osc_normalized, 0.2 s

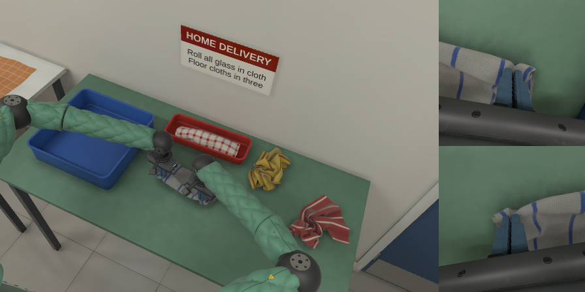R 776 -154 903, 0 -1 -100, 6 100 -1, 2. L 790 35 902, 0 0 -100, 5 100 0, 3. Camera 115 -472 2140, 58 24 -78, 47 -88 8

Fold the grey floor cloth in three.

[-0.006, 0.000, -0.037, 0.000, 0.000, 0.000, 0.95, -0.003, -0.002, -0.036, 0.000, 0.000, 0.000, 0.94]
